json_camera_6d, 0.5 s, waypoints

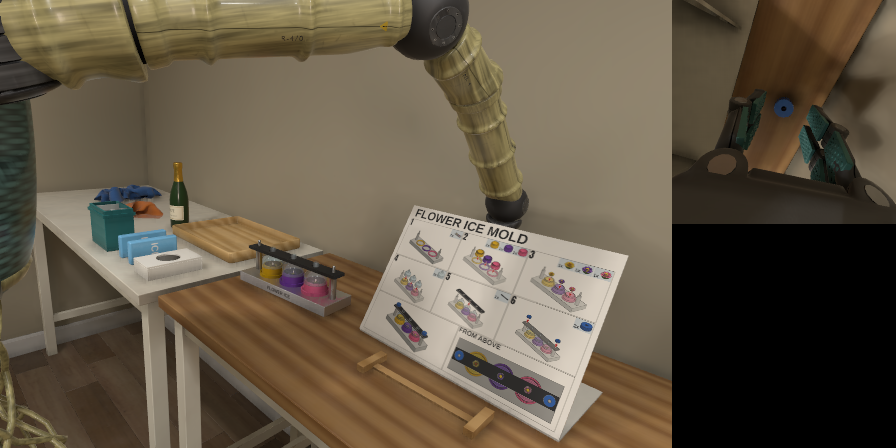R 359 176 986, -5 97 25, 65 -16 74, 56. Base. Camera 451, 6 -97 -25
{"arm": {"position": [0.359, 0.176, 0.986], "rotation": [-0.759, -0.203, 0.619, 0.649, -0.159, 0.744], "gripper": 0.056}, "base": [0.000, 0.000, 0.000]}

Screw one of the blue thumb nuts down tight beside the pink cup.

{"arm": {"position": [0.358, 0.178, 0.987], "rotation": [-0.760, -0.203, 0.618, 0.648, -0.160, 0.744], "gripper": 0.056}, "base": [0.000, 0.000, 0.000]}
